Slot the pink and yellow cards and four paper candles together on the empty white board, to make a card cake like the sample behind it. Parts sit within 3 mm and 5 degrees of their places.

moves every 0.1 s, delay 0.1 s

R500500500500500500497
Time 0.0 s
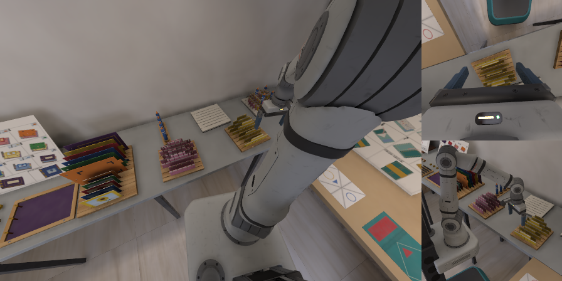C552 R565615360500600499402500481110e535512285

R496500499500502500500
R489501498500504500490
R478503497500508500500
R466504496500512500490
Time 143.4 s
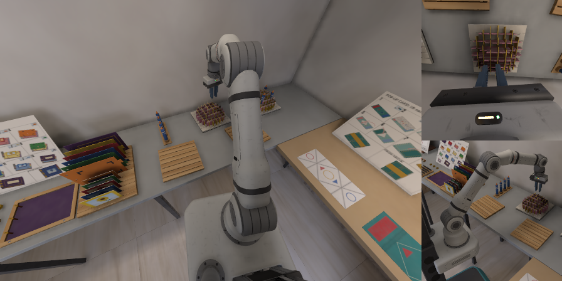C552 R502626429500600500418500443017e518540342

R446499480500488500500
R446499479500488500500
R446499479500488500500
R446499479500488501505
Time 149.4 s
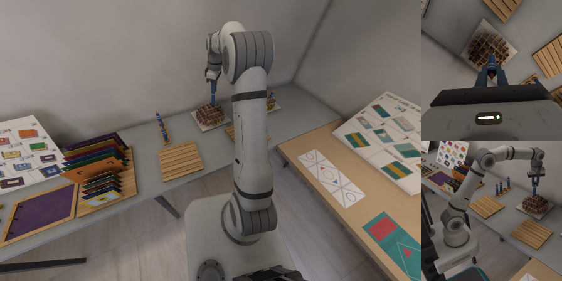C552 R507614424499600499469499405019e520533335

R513515504
R502511501
R500504499
hold
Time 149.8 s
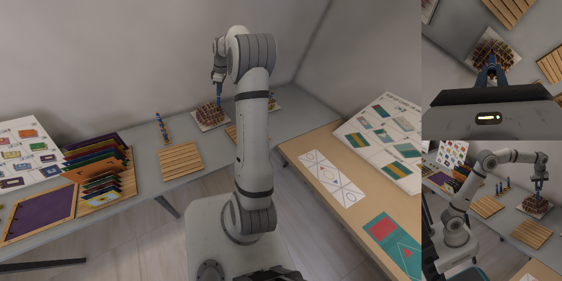C552 R513618426500600499470499405019e523535337

hold
R501504499
R502509498
R501512498
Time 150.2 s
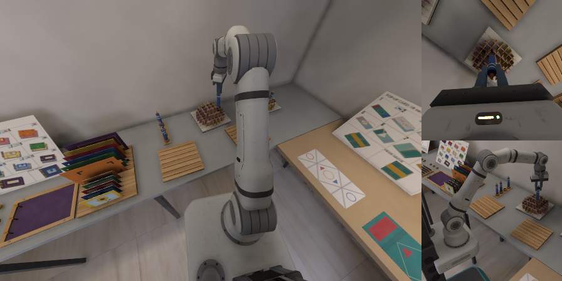C552 R513619426500600499470500405019e523535337

R500513499
R499514500
R499514500
R499513500
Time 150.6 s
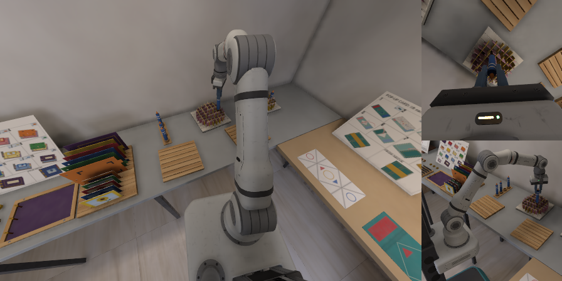C552 R513625425500600499470499405019e523536338

R500514500
R500520500
R501526500
R500529499
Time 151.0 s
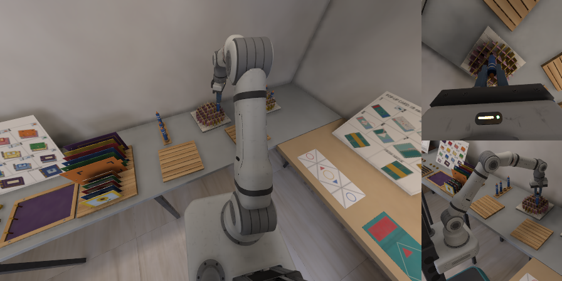C552 R513632425500600499470499405019e522537340

R501528499
R500522500
R500516500
R500508500
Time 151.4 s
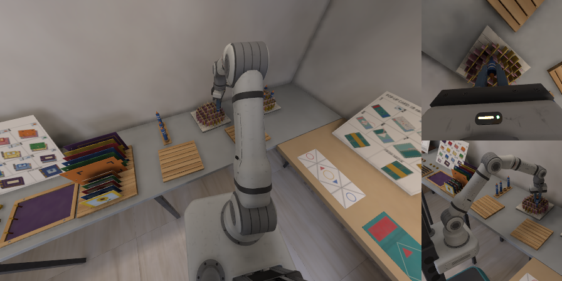C552 R513642425500600499470499405019e522541344

hold
hold
R500500500500500500510
R500500500500500500508
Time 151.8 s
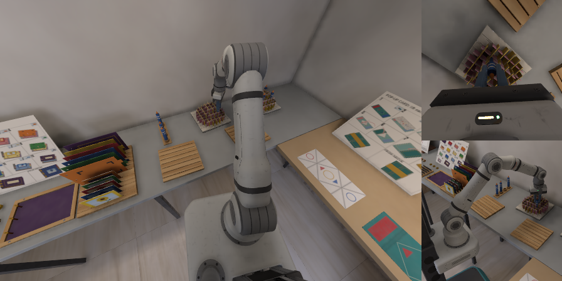C552 R513643425500600499470499405019e522541344

hold
hold
hold
hold
R500491499
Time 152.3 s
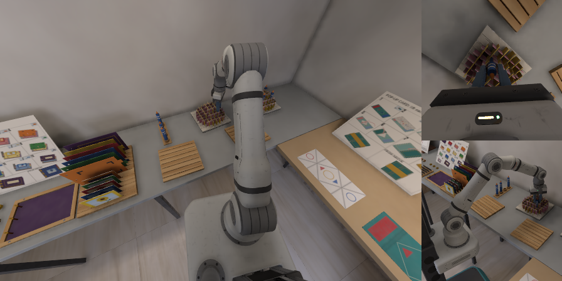C552 R513644425500600499470499405027e522541344

R500482499
R499468499
R497461498500502500500
R488460495500507500500
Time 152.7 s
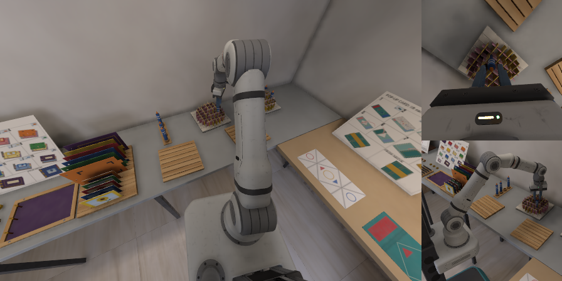C552 R512635425500600499470500405027e522539342

R477467491500513500500
R469482487500517500500
R467494486500519500500
R466500485500519501500
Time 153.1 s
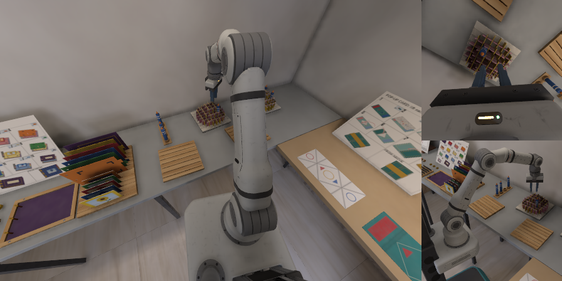C552 R503624421501600500452500412027e519534336

R465501486500519501503
R465502485500520500500
R465501486499520500500
R465501485499519501500
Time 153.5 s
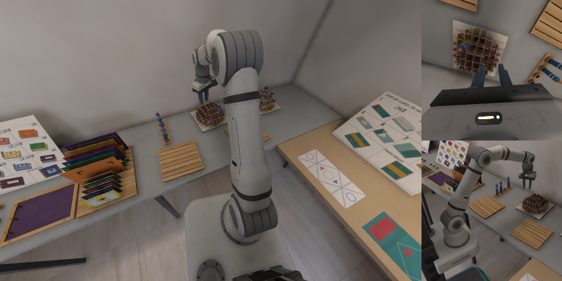C552 R489624415501600500430501429030e514532333

R465501485500519501500
R465501485500520500500
R465501485500520500500
R466501486500520500500
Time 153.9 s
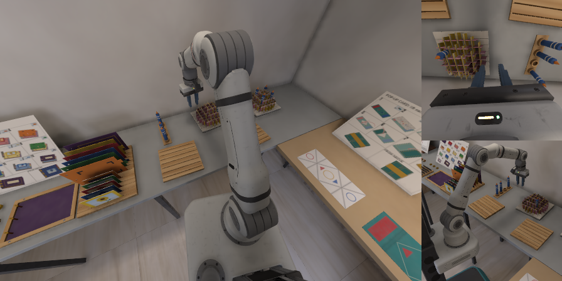C552 R475625410501600500413500451030e508532330

R466501486500519501500
R465501486500519501500
R465501485500519501500
R465501485500520500500
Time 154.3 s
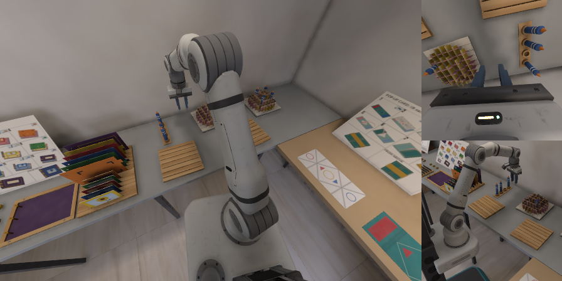C552 R461625404500600500403500476030e502532328

R466501485499520500500
R466502486499520500500
R466501486500519501500
R465501485500519501500
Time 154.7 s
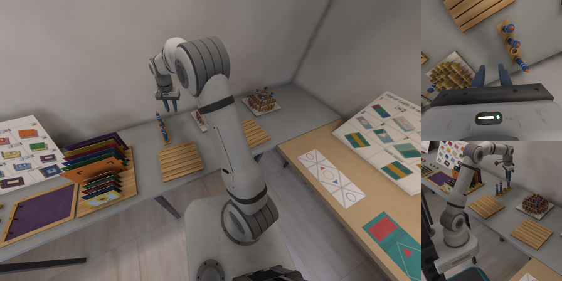C552 R447626398501600499400501504030e495534327

R465501485500519501503
R468506487500518500500
R473511488500516500500
R483515492500510500500
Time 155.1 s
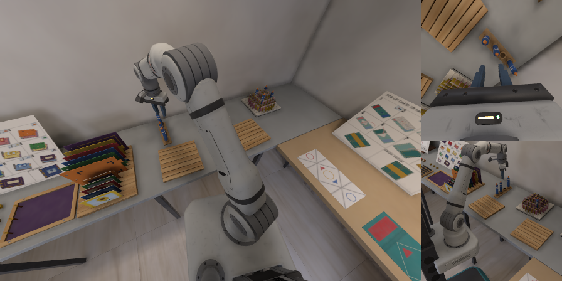C552 R433628393501600500404501530030e489536325

R493516497
R499511500
R500504500
hold
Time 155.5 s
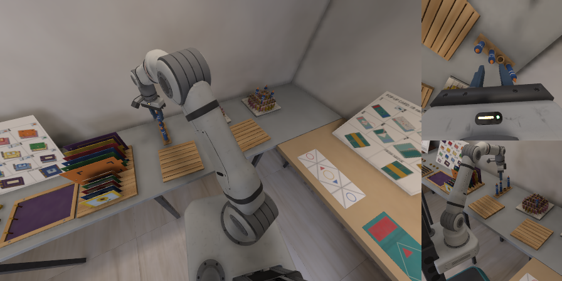C552 R430633391501600500406501535033e485539326

hold
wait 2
R500505500
R500512500
R500518500
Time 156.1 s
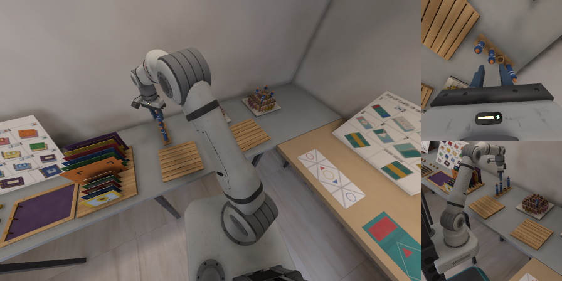C552 R430633391500600500406500535033e485539326

R500521500
R500521500
R501519500
R500515500
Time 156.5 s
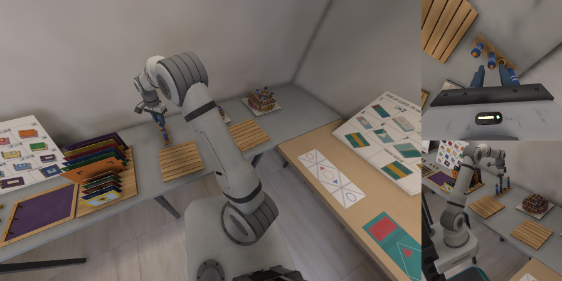C552 R430641391501600500406501535033e484542328

R500512500
R500507500
hold
hold
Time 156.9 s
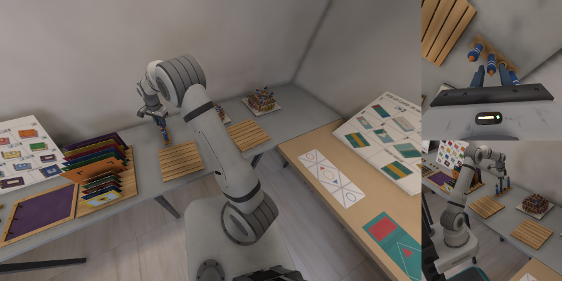C552 R430647391501600500406501535033e482543329

R500500499500501500467
hold
hold
hold
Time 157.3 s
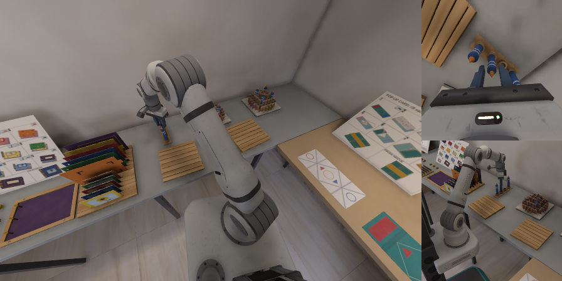C552 R430647391500600500407501536027e482543329

hold
hold
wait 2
R500491500
R500481501
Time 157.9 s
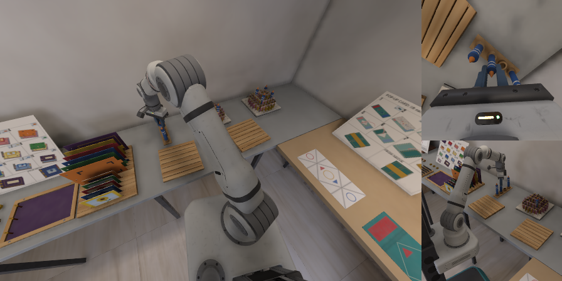C552 R430647391501600500407501536019e482543329

R502468502
R507460504
R518460512500499500500
R529466520
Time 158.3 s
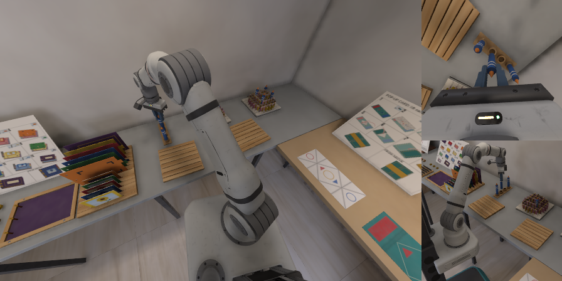C552 R432633392500600500407500536019e485539327

R539477528
R544485531500499500500
R547489532
R547489532500499500500
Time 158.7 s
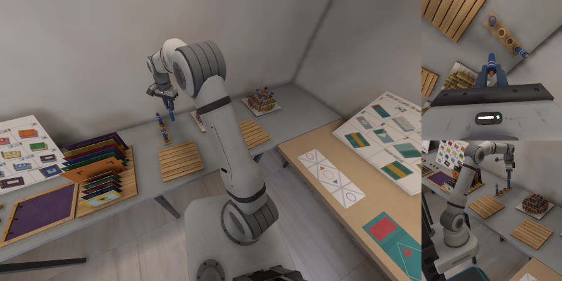C552 R448625404500600500406500534019e494536329

R547489533500499499500
R547490533
R547490533501499499500
R547489532
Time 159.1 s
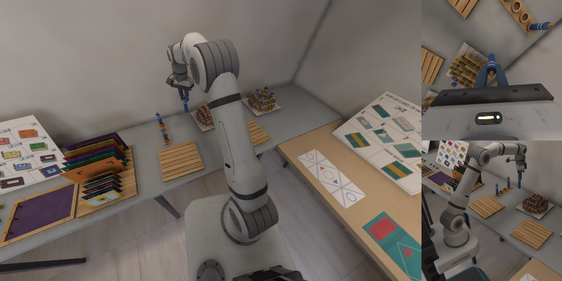C552 R467620417500600499406500533019e502537334

R547489532500499500500
R547490532500498500500
R547490532
R546490532
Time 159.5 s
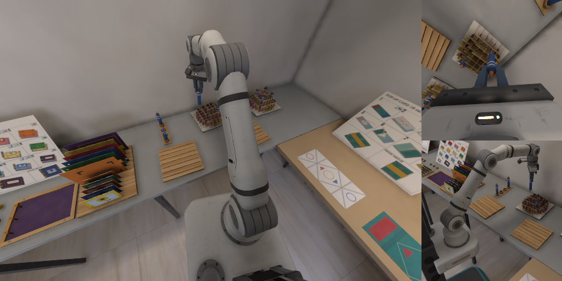C552 R486616430500600499405500531019e510541341

R543494530500499499500
R538501526
R524509516
R511514507501500500500
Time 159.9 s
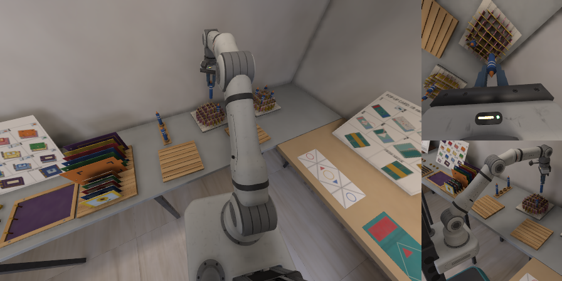C552 R503615441501600499405501530019e517548349

R502511501
hold
hold
hold
R500504500
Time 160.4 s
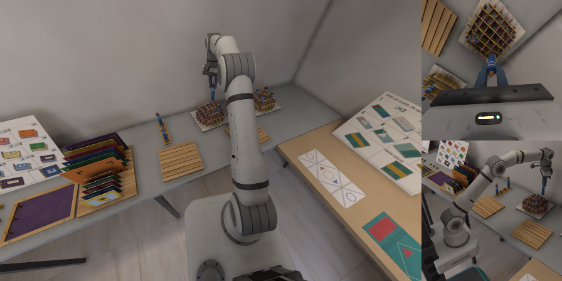C552 R504618442500600500405500530019e518549351

R501509501
R501513501
R501513500
R500513499
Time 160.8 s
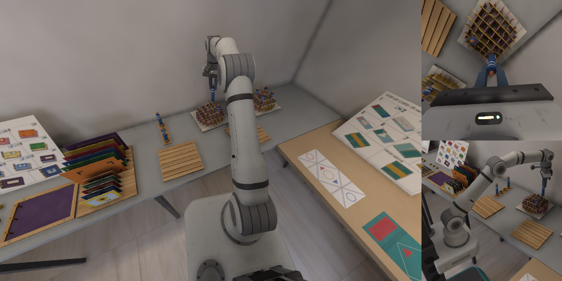C552 R504621442501600500405501530019e518550352

R500513499
R499514499
R500514500
R500519500
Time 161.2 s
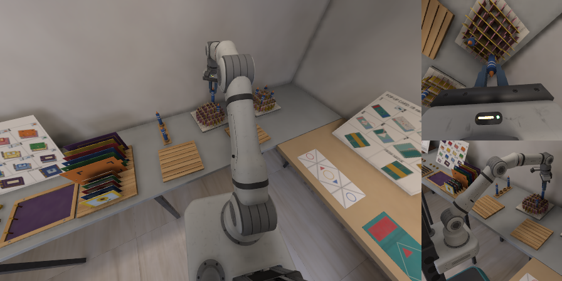C552 R504626442501600500405500530019e518551352

R500526500
R500530500
R500529500
R500522500
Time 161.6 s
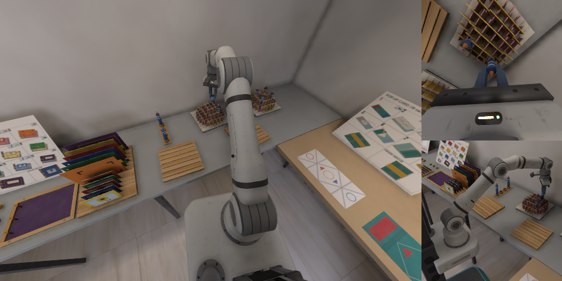C552 R504637442501600500405501530019e518553354

R500516500
R500508500
R500503500
hold
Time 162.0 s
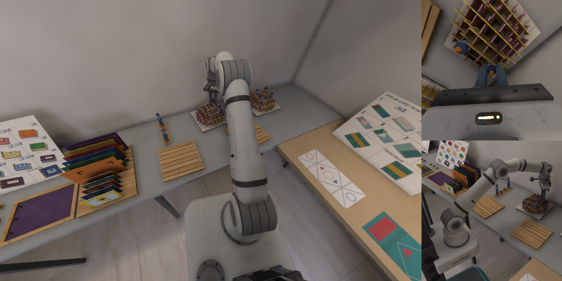C552 R504644442501600500405501530019e517555355

hold
R500501500500500500510
R500501500500500500508
hold
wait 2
